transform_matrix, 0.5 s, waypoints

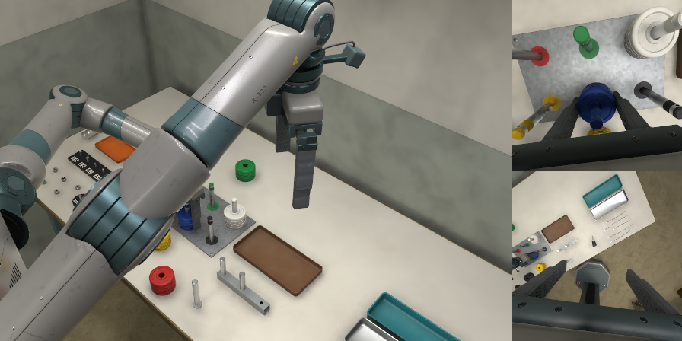R 631 25 643, 0 0 -100, 0 -100 0, 128. L 440 540 28, 0 0 -100, 62 -79 0, 69. Camera 476 -579 1183, 12 75 -66, 99 -16 0
right matrix: 1.000 0.000 -0.002 0.631 0.000 -1.000 -0.002 0.025 -0.002 0.002 -1.000 0.643; gripper: 0.128
left matrix: 0.786 0.618 -0.003 0.440 0.618 -0.786 0.002 0.540 -0.001 -0.004 -1.000 0.028; gripper: 0.069

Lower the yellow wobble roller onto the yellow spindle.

right matrix: 1.000 0.000 -0.003 0.631 0.000 -1.000 -0.002 0.025 -0.003 0.002 -1.000 0.643
left matrix: 0.786 0.618 -0.003 0.440 0.618 -0.786 0.003 0.540 0.000 -0.004 -1.000 0.024; gripper: 0.084
